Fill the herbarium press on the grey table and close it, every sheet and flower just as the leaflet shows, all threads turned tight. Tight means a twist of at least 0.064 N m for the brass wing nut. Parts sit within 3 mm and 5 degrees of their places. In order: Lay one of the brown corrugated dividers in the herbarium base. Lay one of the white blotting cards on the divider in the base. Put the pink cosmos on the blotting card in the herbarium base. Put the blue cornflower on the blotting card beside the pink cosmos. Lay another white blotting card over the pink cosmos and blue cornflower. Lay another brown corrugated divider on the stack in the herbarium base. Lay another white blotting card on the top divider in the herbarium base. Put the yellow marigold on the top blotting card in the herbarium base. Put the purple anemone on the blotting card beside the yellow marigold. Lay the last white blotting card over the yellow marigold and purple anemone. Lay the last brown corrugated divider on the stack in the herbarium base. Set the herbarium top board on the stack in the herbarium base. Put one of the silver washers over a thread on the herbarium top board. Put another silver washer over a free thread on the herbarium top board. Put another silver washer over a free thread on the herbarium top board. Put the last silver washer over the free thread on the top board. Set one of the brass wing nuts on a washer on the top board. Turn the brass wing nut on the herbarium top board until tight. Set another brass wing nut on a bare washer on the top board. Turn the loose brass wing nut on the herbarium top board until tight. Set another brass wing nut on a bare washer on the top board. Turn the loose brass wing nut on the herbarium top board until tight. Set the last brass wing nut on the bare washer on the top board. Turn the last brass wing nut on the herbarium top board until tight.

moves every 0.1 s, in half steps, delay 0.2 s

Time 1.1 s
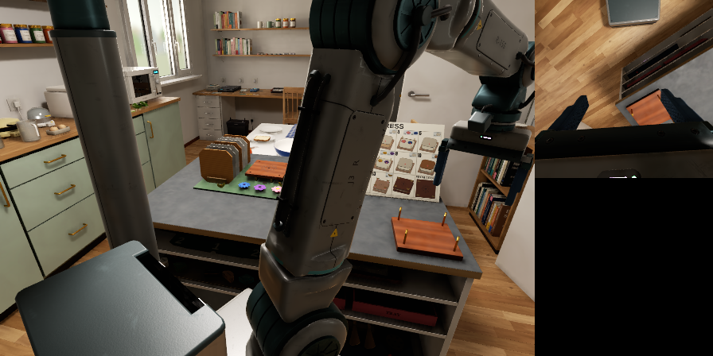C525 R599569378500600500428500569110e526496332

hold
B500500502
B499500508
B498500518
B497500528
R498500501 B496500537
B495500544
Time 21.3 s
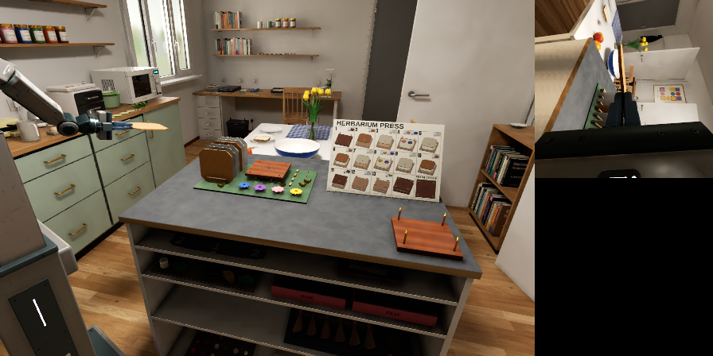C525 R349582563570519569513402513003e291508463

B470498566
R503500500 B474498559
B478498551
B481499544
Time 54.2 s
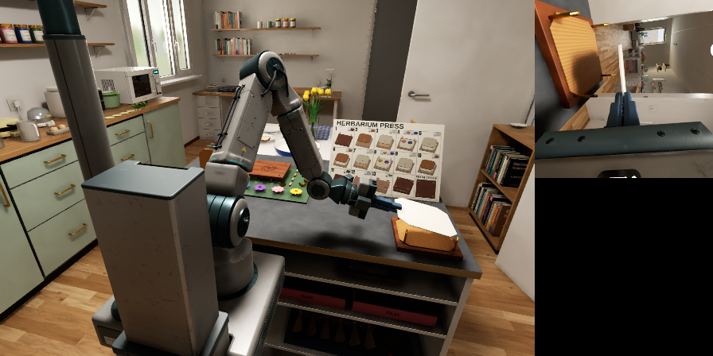C525 R594609432594519473518402495001e497521451

hold
hold
R502502503 B500500500
R520508523
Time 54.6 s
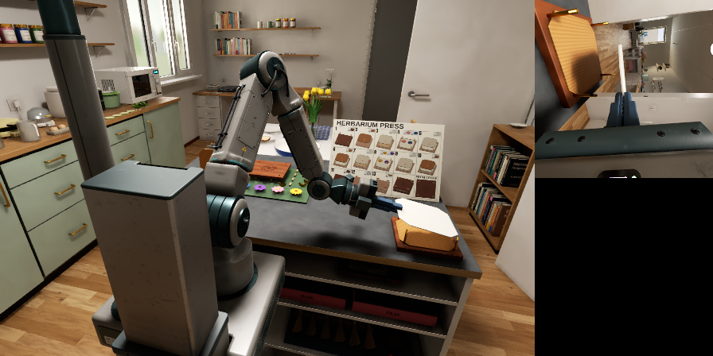C525 R595609432594519473518402495001e497521451

R538516544500498500500
R551522557
R547522555500498500500
R529512535
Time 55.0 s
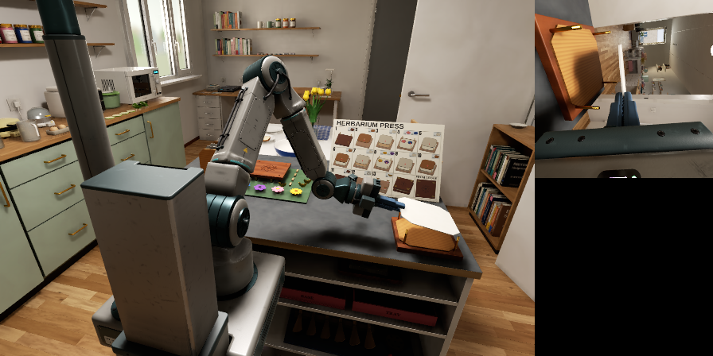C525 R600611437595518473518402495001e499524454

hold
hold
hold
R503504500
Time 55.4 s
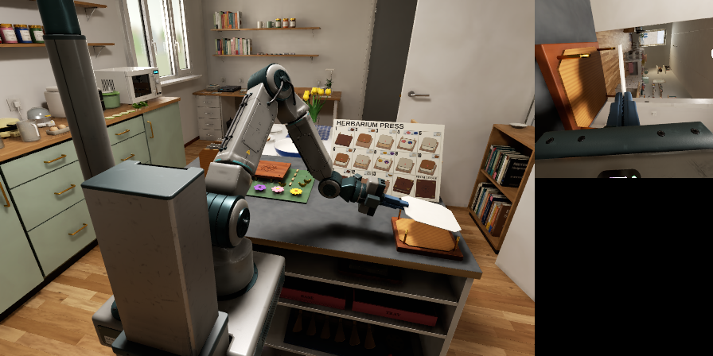C525 R605613443595518474518402495001e502529458

R503508500
R502520499
R499530498498500501500
R500536500
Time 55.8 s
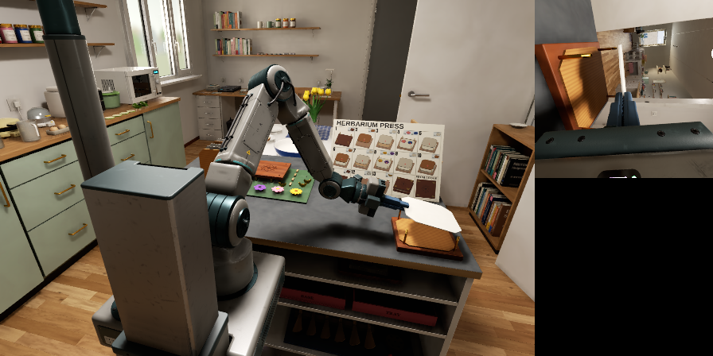C525 R605614443595518474518402495001e502529458

R500536500
R500538500
R500536500
R500530500
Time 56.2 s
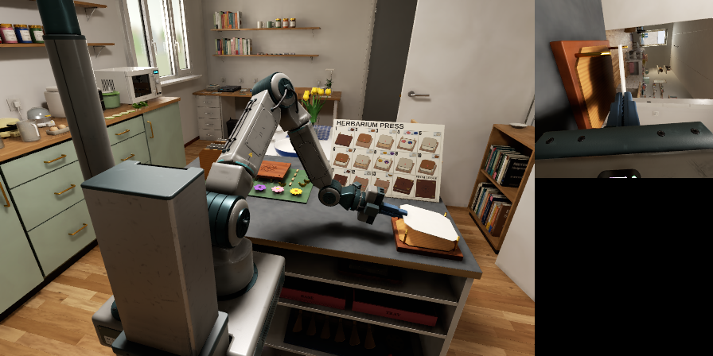C525 R605623443595519474518402496001e505536462

R499522498
R499512498
R500506500
hold
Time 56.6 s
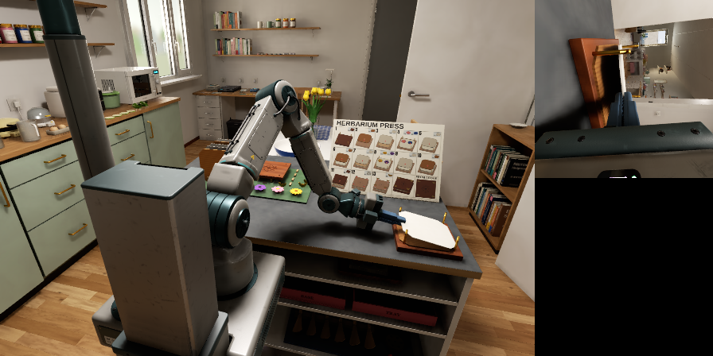C525 R605628443595519474518402496001e506540464

hold
R500500500500500500530
hold
hold
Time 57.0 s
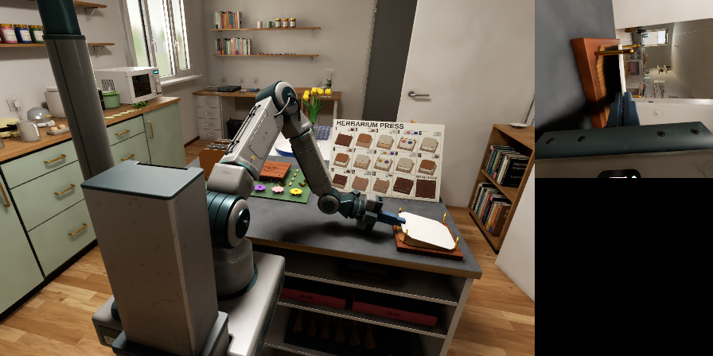C525 R605628443595519474518402496016e507541465

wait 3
R491498502
R484498505
R476500508
R473502508
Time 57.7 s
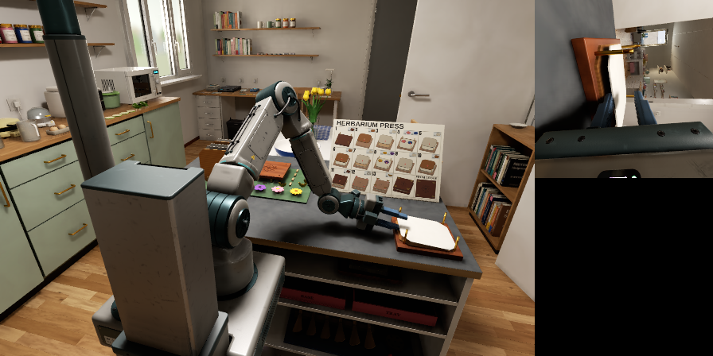C525 R604628443595519474518402496031e505540465

R470502507
R468496507
R466474508
R467456510
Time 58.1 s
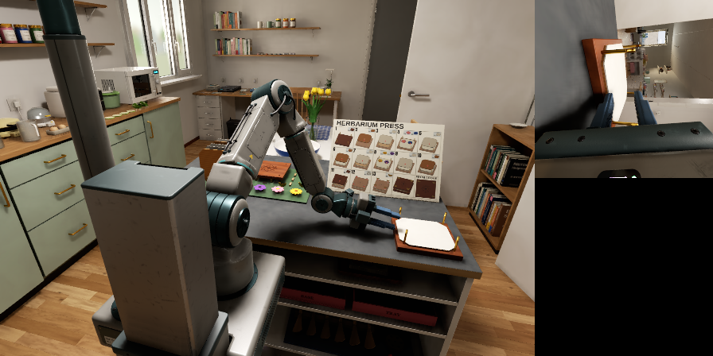C525 R599628445595519474518402496031e502539465

R479464506
R491486502
hold
hold
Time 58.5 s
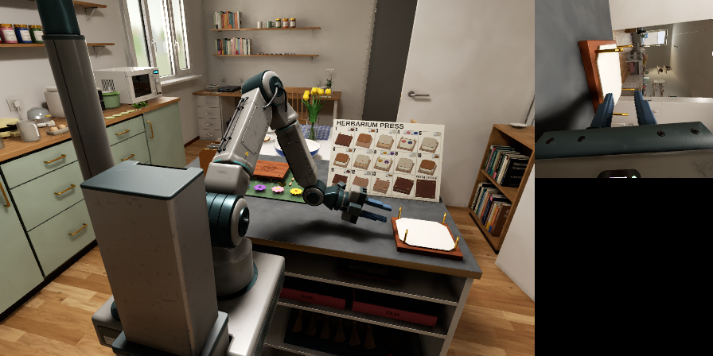C525 R593622446595519474518402496031e497533463

R481500517521504504535
R458502537543510510500
R436502554564518514500
R423504567576526517500
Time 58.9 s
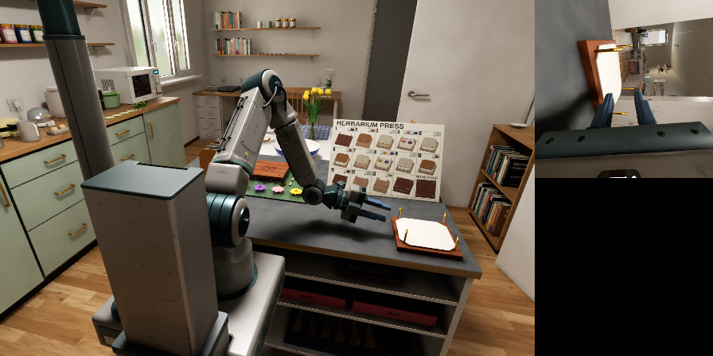C525 R591622449594523474520403486055e495528460

R416504571580534519500
R415504573579542521500
R415504573574546521500
R413504574573548523500
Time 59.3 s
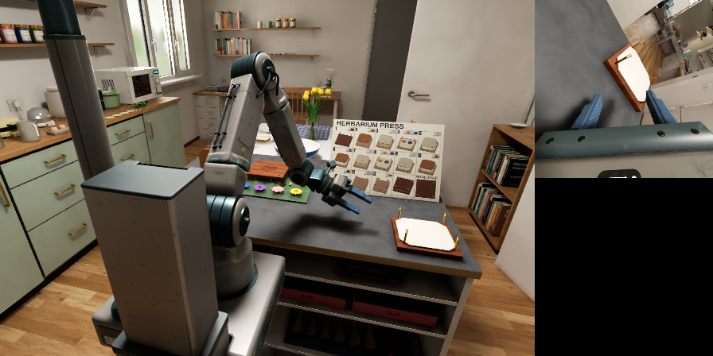C525 R575623462584548475522427436066e489517450

R412504572570550522500
R413502574568554523500
R413504574562560525500
R412502572553566527500
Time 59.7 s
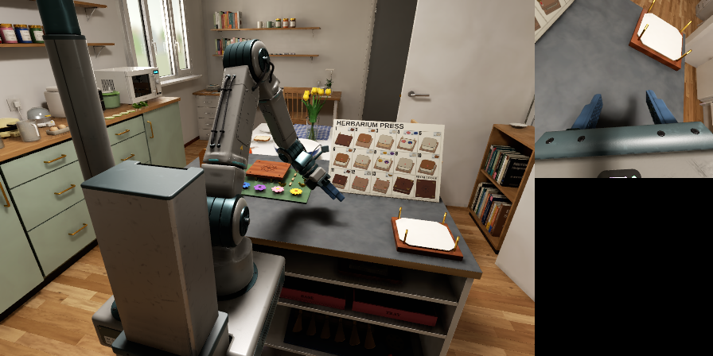C525 R557623477567572480502472404066e487512443

R409502572547570529500
R410500574546572530500
R410500574543574530500
R410500574540576532500
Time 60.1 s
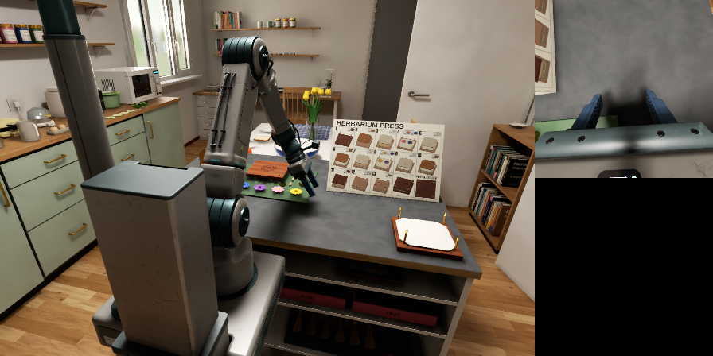C525 R538624492543589485458505409066e487511442

R410500574534578535500
R413498571527576535500
R425498560519566531500
R441500548512552526500
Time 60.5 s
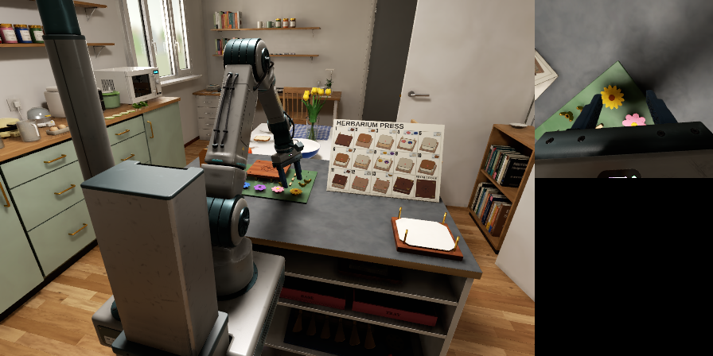C525 R520623508516599495416511447066e488513444

R467500525505532516500
hold
hold
hold
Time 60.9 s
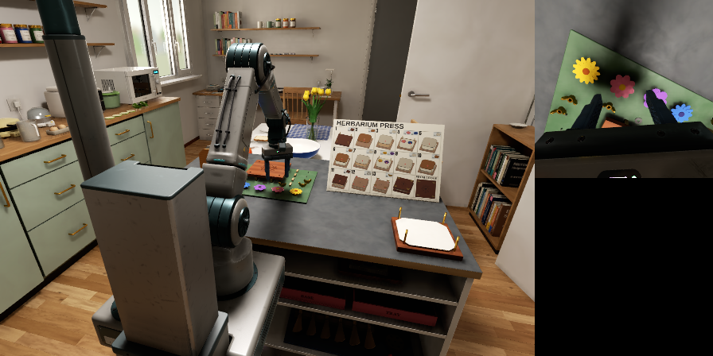C525 R509623516500600500403500477066e488515447

hold
hold
R503520500500500500492
R504540502
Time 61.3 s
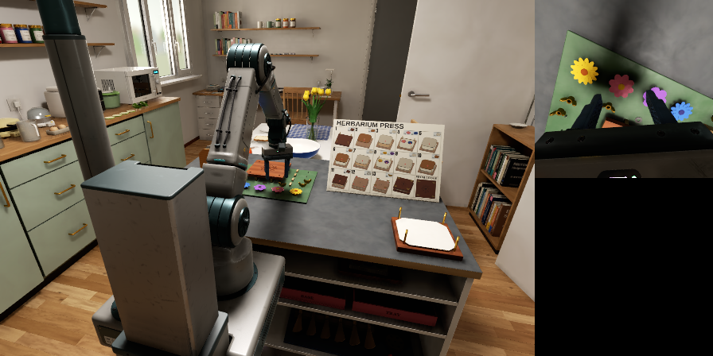C525 R510623516500600500403500477066e489515447

R504554502
R503552500
R502542499
R501530502
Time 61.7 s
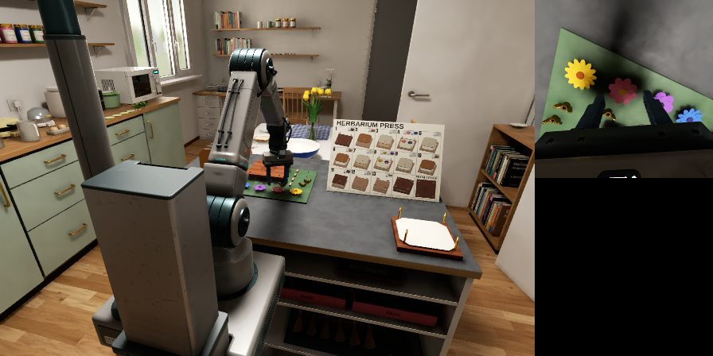C525 R510632516500600500403500477058e490518451

R501516502
R500506500
hold
hold
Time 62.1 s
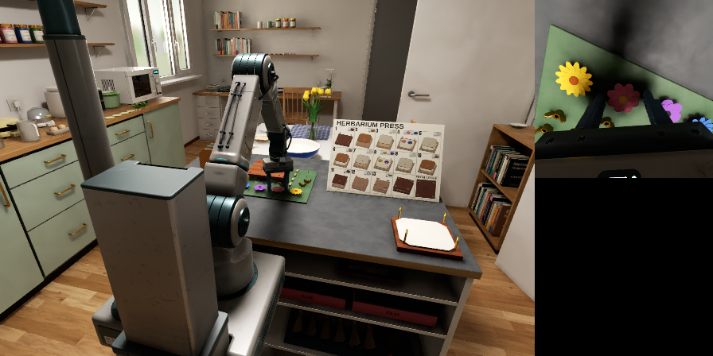C525 R510637516500600500403500477058e491520453

R500498500500500500497
R500498500500500500496
hold
R500500500500500500497
hold
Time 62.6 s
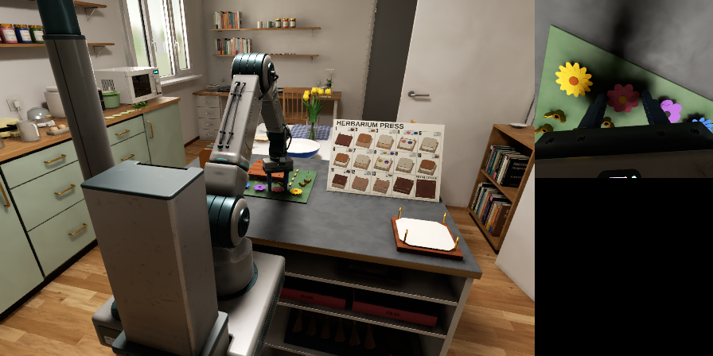C525 R510636516500600500403500477054e491520453

R500500500500500500497
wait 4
R500482500
R505464496
R529456475
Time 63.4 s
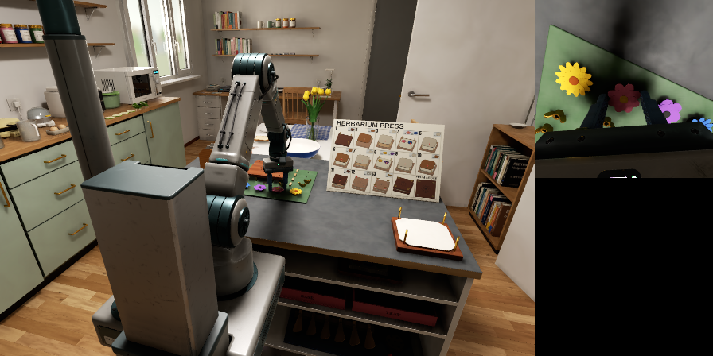C525 R510635516500600499403500477049e491520452

R558462451
R585474430500500500500
R599482419
R607486416
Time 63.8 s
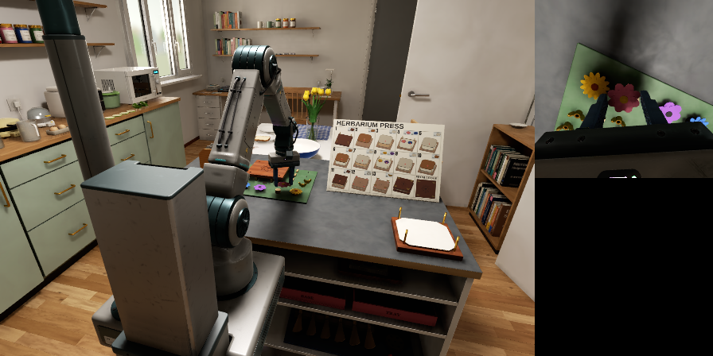C525 R521628508500600500403500477049e494514444

R608484415
R608482415
R608482415499498498500
R608482415
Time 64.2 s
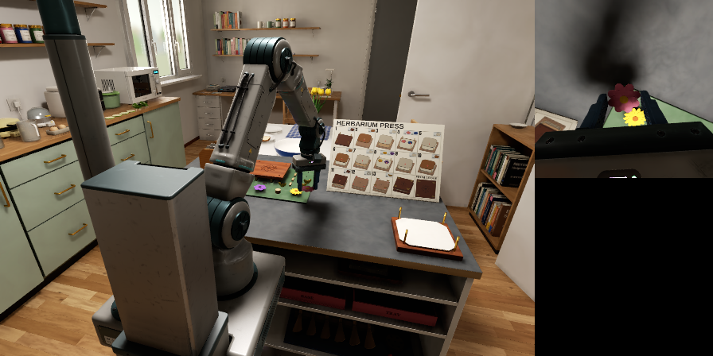C525 R543624490500600500403500477049e503511434

R608482418
R608482418
R610484416
R610486416
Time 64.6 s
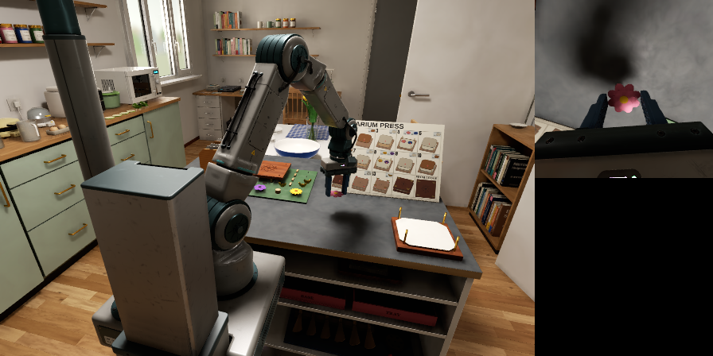C525 R562621475500600499403500476049e509510428

R611488418
R609490419
R608494418499498498500
R608500415
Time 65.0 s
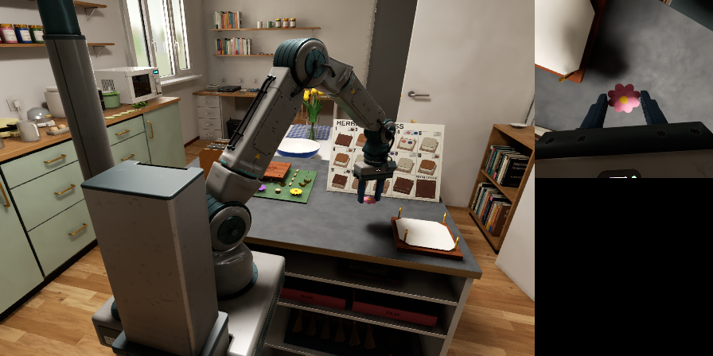C525 R587618456500600499403500476049e521513421

R605506417
R591510428
R570508444
R539504468
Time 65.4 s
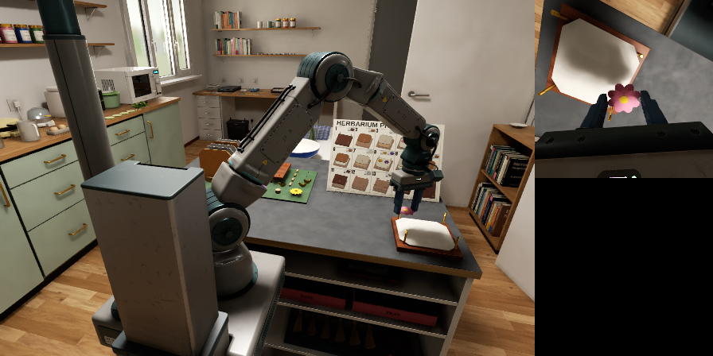C525 R608619439500600499403500475049e533521415

R514502489
hold
hold
R496512508
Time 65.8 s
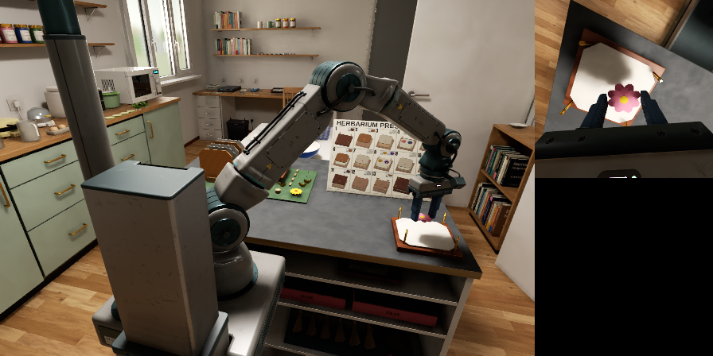C525 R613620435501600499403500475049e537523414

R493528518
R489544526
R491552527
R491550522
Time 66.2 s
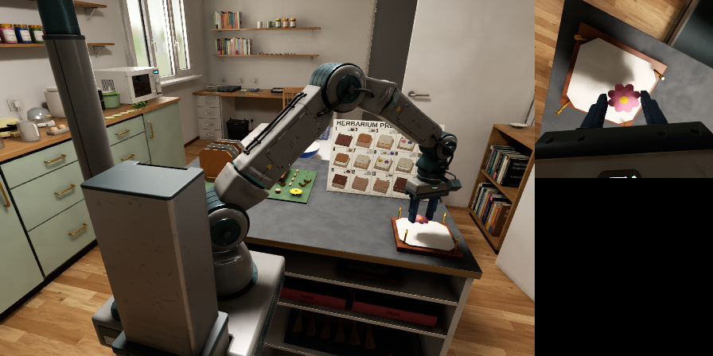C525 R612624438501600499403500475049e538525416

R495540514
R498528504
R500520500
hold
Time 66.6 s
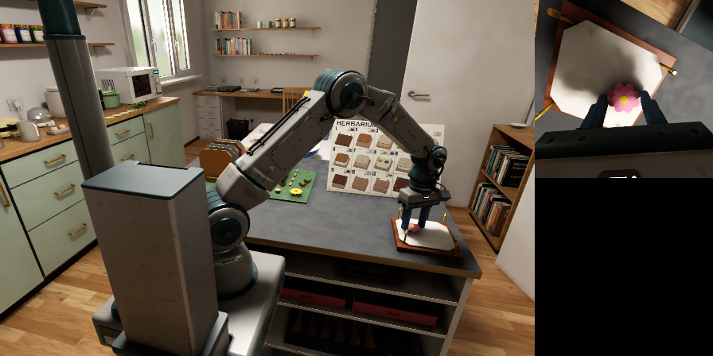C525 R611633441501600499403500475049e540528418

hold
hold
R500500500501500502511
hold
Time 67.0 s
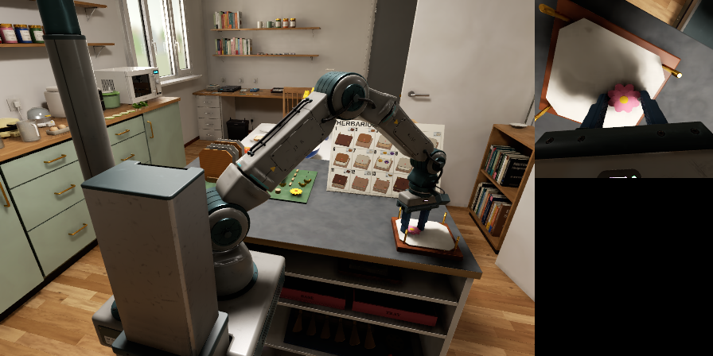C525 R611634441501600499403500475049e540529419

hold
hold
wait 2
R500476500499500498506
R495452504
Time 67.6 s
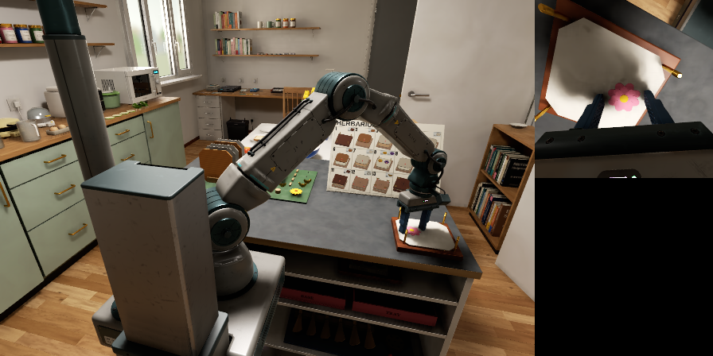C525 R611635441500600499403500475060e541529418

R474440515500500500500
R449446532
R417462553
R394478566
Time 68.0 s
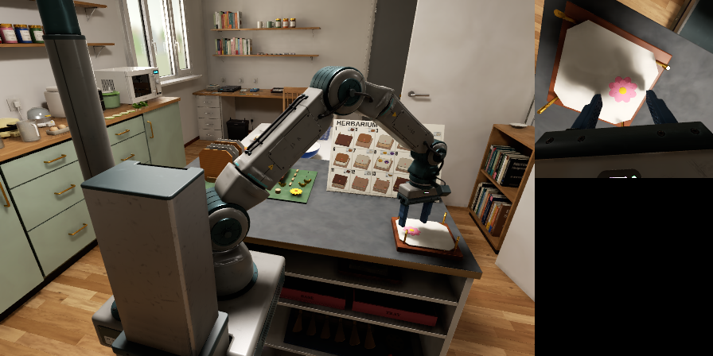C525 R608626443500600499403500475066e534522418

R380490574
R380494574
R380496574
R380498574
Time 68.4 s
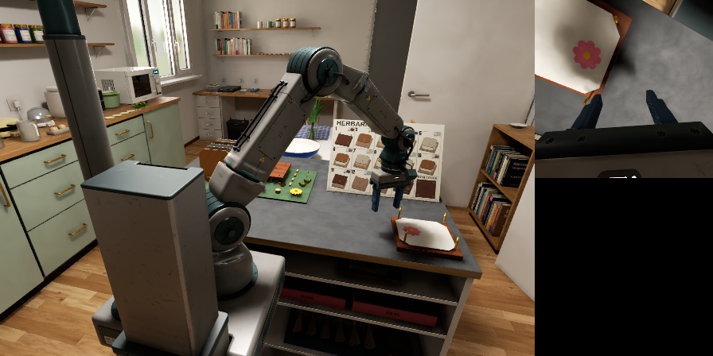C525 R587621457501600499403500475066e520513422

R380500574
R380500574
R379500572501502502500
R379502572
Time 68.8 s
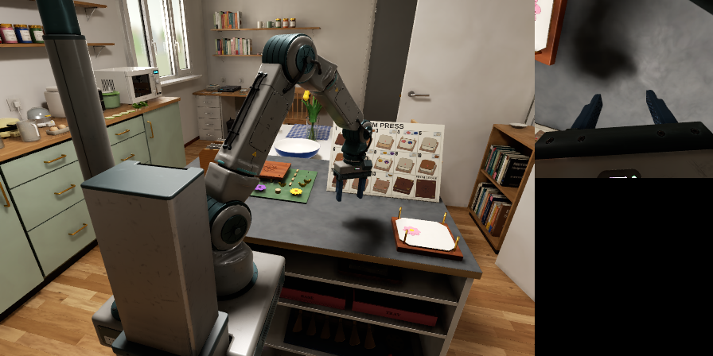C525 R562621472501600499403500475066e508509426

R380502574
R380502574
R380502574
R382502573
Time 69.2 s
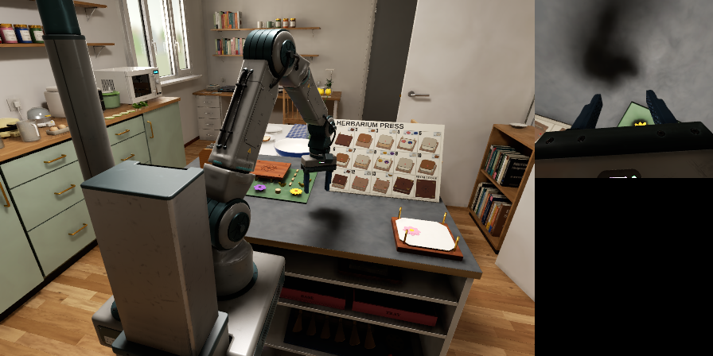C525 R537621487500600500403500476066e498507431

R382502573
R380504574
R381502575
R381502575e451520545
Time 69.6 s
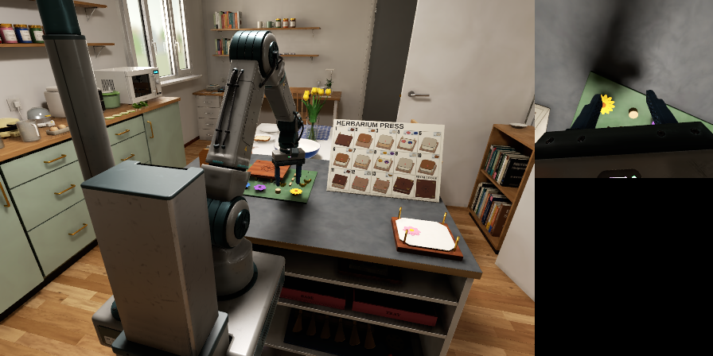C525 R513622502500600499403500476066e489509438

R381502575501502502500
R385504573
R403502564
R425500550
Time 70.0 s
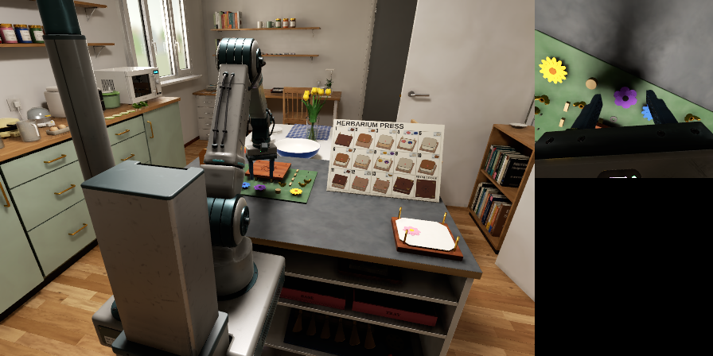C525 R488622518500600500403500477066e479514447

R456500528
hold
hold
hold
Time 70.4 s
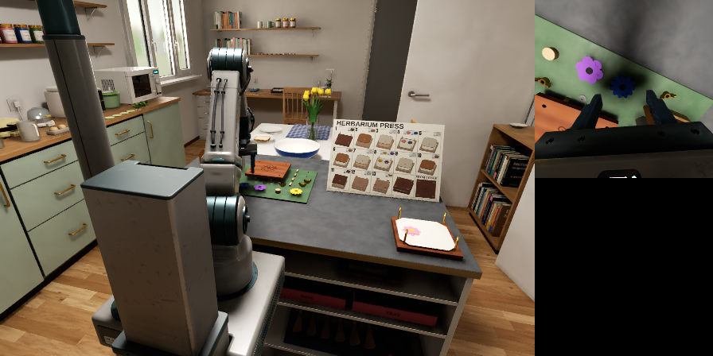C525 R475623526500600500403500477066e475517452

hold
hold
R503518500500500500497
R504538502
